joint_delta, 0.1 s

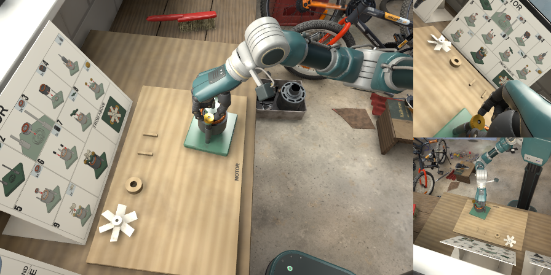R joints 27 42 -24 117 47 -81 12, 515 -154 137, 0 0 -100, 89 46 0, 11, tips 15 29 124, 16 65 126, 6 45 69, -10 41 62, -22 41 57. Torso joints 766. Camera 365 280 721, 19 -53 -83, -93 -37 3

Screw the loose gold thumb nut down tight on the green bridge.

R500500500500500499501506t498495500i501504500m500500500r500500500l500500500
